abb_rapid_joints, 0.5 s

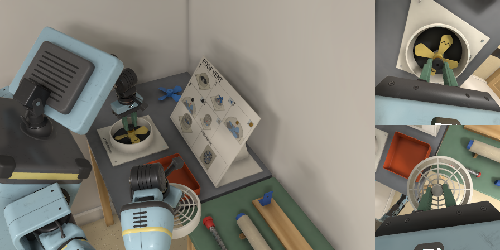R joints 124 82 -62 139 -77 87 -150, 378 -292 184, 37 23 -90, 50 -86 -1, 27. L joints 131 45 -95 114 -82 89 166, 464 193 73, 0 0 -100, -99 -14 0, 26. Torso joints 365. Base. Camera 46 -972 1118, 38 66 -65, 86 -50 -1
T_ROB_R: MoveAbsJ [124.4,81.9,-62.3,139.3,-77.2,87.2,-150.0], vmax, fine, tool0;
T_ROB_R: g_MoveTo 26.8;
T_ROB_L: MoveAbsJ [131.1,45.4,-95.3,114.1,-81.9,89.2,166.1], vmax, fine, tool0;
T_ROB_L: g_MoveTo 26.2;
Set_torso [364.5];
Set_base [0.0,0.0,0.0];

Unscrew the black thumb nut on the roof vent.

T_ROB_R: MoveAbsJ [124.5,81.9,-62.2,139.3,-77.2,87.2,-150.0], vmax, fine, tool0;
T_ROB_R: g_MoveTo 15.9;
T_ROB_L: MoveAbsJ [131.1,45.1,-95.4,113.7,-81.5,89.5,166.1], vmax, fine, tool0;
T_ROB_L: g_MoveTo 37.7;
Set_base [-0.1,0.1,0.0];
